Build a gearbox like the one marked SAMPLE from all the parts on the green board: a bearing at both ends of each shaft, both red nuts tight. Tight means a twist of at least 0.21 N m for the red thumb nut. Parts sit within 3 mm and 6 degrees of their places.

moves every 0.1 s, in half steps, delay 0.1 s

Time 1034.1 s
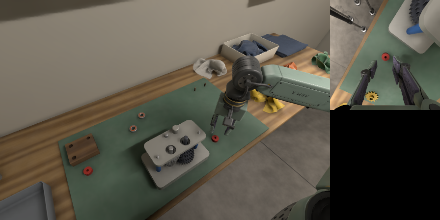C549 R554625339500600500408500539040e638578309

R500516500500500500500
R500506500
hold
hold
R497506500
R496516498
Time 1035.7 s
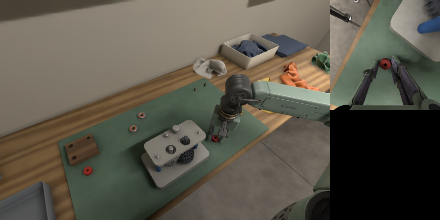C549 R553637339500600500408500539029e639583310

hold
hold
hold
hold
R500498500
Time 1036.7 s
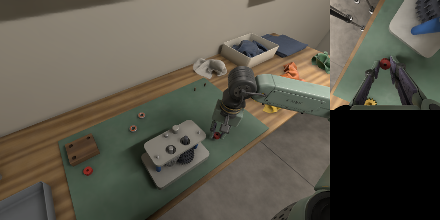C549 R553625338500600500408500539026e638578310

R473400487
R455402479
R441414471
R428430463
R422448461e437438526
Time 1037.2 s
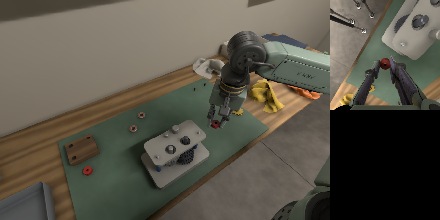C549 R543604333500600500408500539026e630566313

R432474465
R452498476
R473516487
R492520496
R500514500
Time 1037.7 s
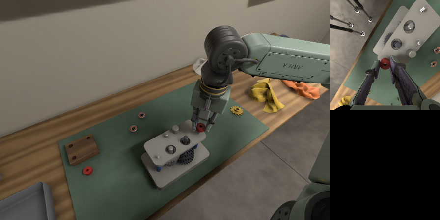C549 R530601327500600500408500539026e618556319

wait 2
R500500500
hold
R500504500
R500508500
R500512500
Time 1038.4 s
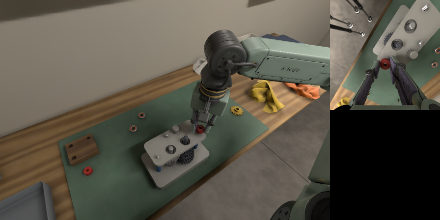C549 R530603327500600500408500539026e619558319

R500512500
R500512500
R500510500
R500506500
hold
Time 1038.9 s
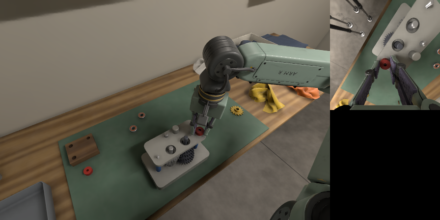C549 R530605327500600500408500539026e619559319

hold
R500502500500516500504
R498502501500538500500e500498500
R498502501500570500500e498502501
R498502501500596500500e500500500
R501502502500614500500e501504502
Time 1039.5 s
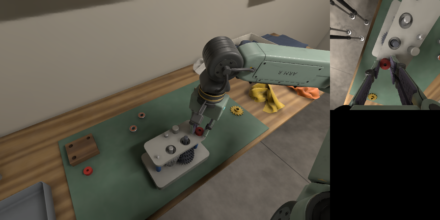C549 R530605327500600500427500568026e619558319

R501502502500616500500e501508504
R501502502500616500500e500502500
R501502502500618500500e500496497
R501502502500618500500e499492496
R501502502500616500500e499494496
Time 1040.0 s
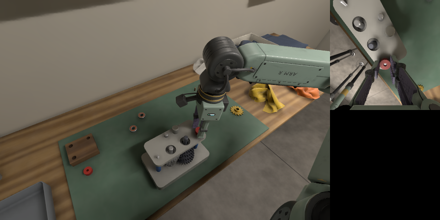C549 R530605327500600500522500598026e619558319

R501502502500616500500e499494496
R501502502500616500500e498502501
R501502502500618500500e500504503
R501502502500614500500e500500500
R501502502500614500500e500498497
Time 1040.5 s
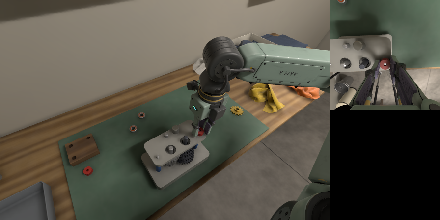C549 R530605327500600500591500541026e619558319

R501502502500616500500e500502500
R501502502500616500500e500506503
R500500500500616500500e500500500
R500500500500616500500e500496497
R500500500500612500500e503482488
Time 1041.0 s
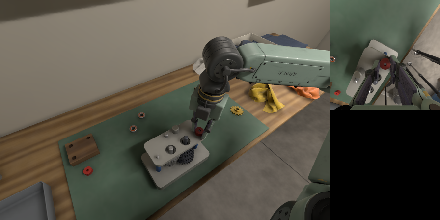C549 R530605327500600500576500435026e619557319

R500500500500596500500e501492494
R500500500500568500515
R500502500500522500508e501504502
R500502500500480500500
R500502500500434500500
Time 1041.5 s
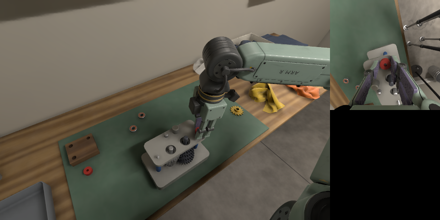C549 R530606327500600500529500404034e619557318

R500500500500402500500e491558539
R500500500500386500500e490558537
R500500500500386500500e493532520
R500502500500386500500e500506503
R500500500500386500500e500494497
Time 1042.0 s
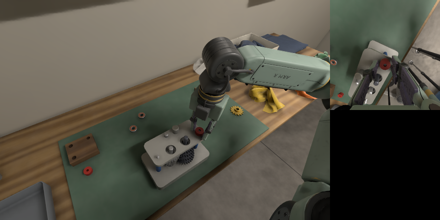C549 R530606327500600500593500463034e618567324

R500500500500382500500e500506503
R500500500500384500500e495504504
R500502500500382500500e500500500
R500500500500386500500e499496498
R500500500500384500500e500500500
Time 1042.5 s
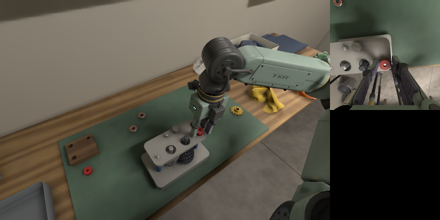C549 R530606327500600500579500562034e618567325

R500500500500382500500e500496497
R500500500500384500500e502492496
R500500500500386500500e500504503
R500500500500384500500e500506503
R500500500500382500500e500502500
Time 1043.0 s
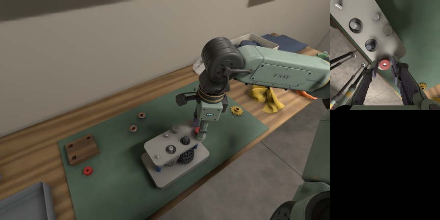C549 R530606327500600500485500599034e617567325

R500500500500386500500e500498500
R500500500500384500500e500498500
R500500500500384500500e500496497
R500500500500384500500e497504502
R500500500500386500500e498506504
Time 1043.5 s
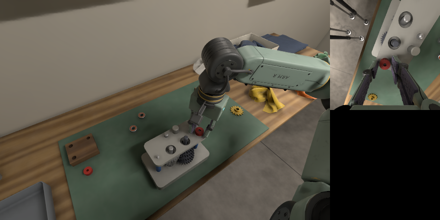C549 R530606327500600500407500538034e617567325

R500500500500384500500e500500500
R500500500500386500500e502494496
R500500500500382500500e500496497
R500500500500384500500e500500500
R500500500500388500500e495522514
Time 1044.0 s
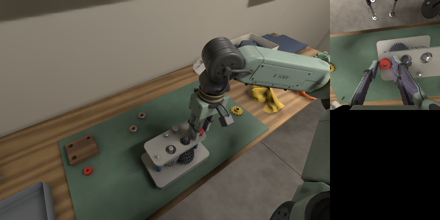C549 R530606327500600500415500447034e618567325

R500500500500404500500
R500500500500430500500e492522513
R500500500500460500500
hold
R500500500500498500500
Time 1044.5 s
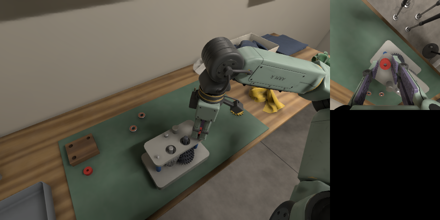C549 R530606327500600500472500404034e616572327

hold
hold
R500500500500516500486e504486492
R500500500500538500500
R500500500500570500500
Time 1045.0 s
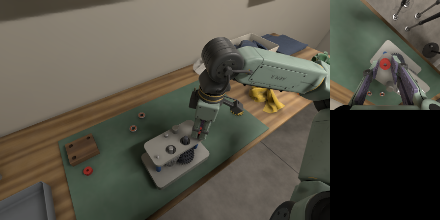C549 R530606327500600500461500408027e617569326

R500500500500598500500e512444466
R500500500500614500500
R500500500500614500492e505460474
R500500500500616500500e501486492
R500500500500612500500e501490494
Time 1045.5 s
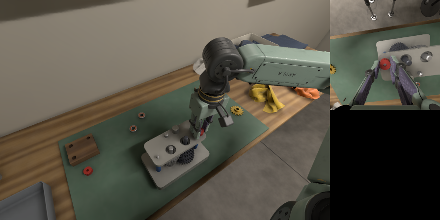C549 R530606327500600500405500469026e619559320

R500500500500614500500e499492496
R500500500500616500500e499498498
R500500500500618500500e499498498
R500500500500614500504e499498498
R500498500500614500500e500502503
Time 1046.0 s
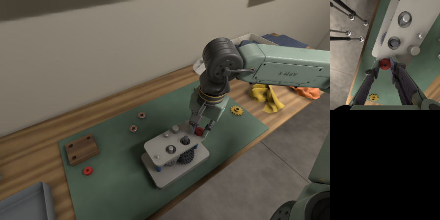C549 R530606327500600500431500572026e619558319

R501498502500618500500e498504504
R501498502500616500500e500500500
R501498502500614500500e499498498
R500498500500616500500e498502501
R500498500500616500500e500504503
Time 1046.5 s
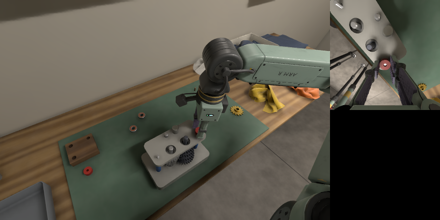C549 R530606327500600500527500596026e619558319

R501498502500614500500e500498500
R501498502500614500500e500496497
R501498502500616500500e500502500
R501498502500616500500e500504503
R500498500500616500500e500498500
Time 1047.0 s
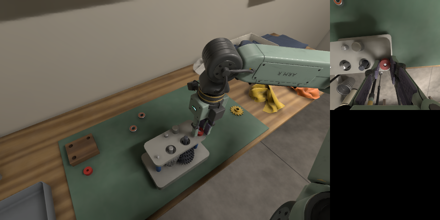C549 R530606327500600500597500526026e619558319

R500498500500616500500e502498499
R500498500500614500500e501504502
R500498500500616500500e500504503
R500498500500614500500e501490494
R500498500500612500500e502484489
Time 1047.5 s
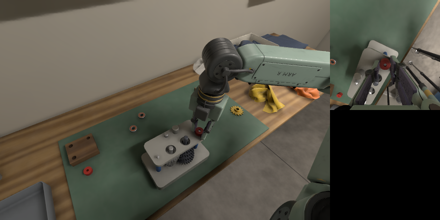C549 R530606327500600500572500431026e619558319

R500498500500596500500e501488492
R500498500500566500514
R500498500500522500508
R500500500500480500500
R500502500500434500500e497544530
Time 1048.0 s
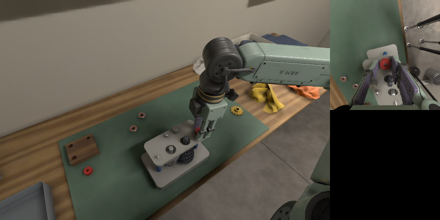C549 R530606327500600500534500406034e619555317

R500502500500400500500
R500502500500386500500
R500500500500386500500e493534520
R500500500500384500500e496510505
R500500500500384500500e498502501
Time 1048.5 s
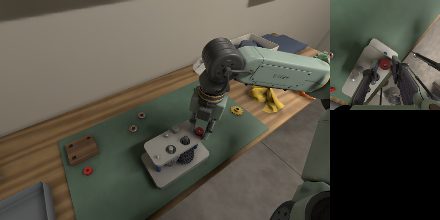C549 R530606327500600500598500479034e618567325

R500500500500384500500e498502501
R500500500500386500500e500494497
R500500500500386500500e502492496
R500500500500384500500e500504503
R500500500500382500500e500504503
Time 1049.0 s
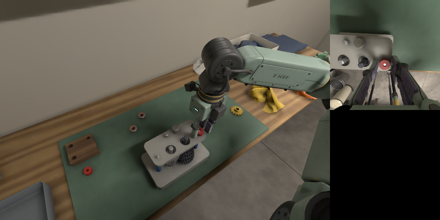C549 R530606327500600500568500573034e618567325

R500500500500384500500e502498499
R500500500500384500500e502498499
R499500498500384500500e503502500
R500500500500384500500e500496497
R500500500500382500500e502492496
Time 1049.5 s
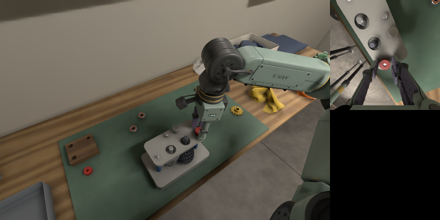C549 R530606327500600500481500598034e617567325

R500500500500386500500e500506503
R500500500500386500500e500506503
R500500500500386500500e502500499
R500500500500384500500e502498499
R500500500500382500500e500500500
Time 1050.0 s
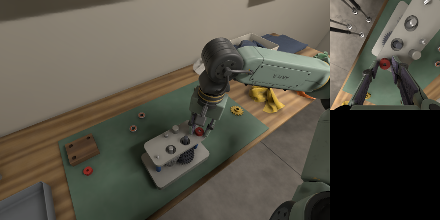C549 R530606327500600500403500523034e618567325

R500500500500384500500e500494497
R500500500500382500500e497502502
R500500500500384500500e498506504
R500500500500382500500e500500500
R500500500500386500500e498512507
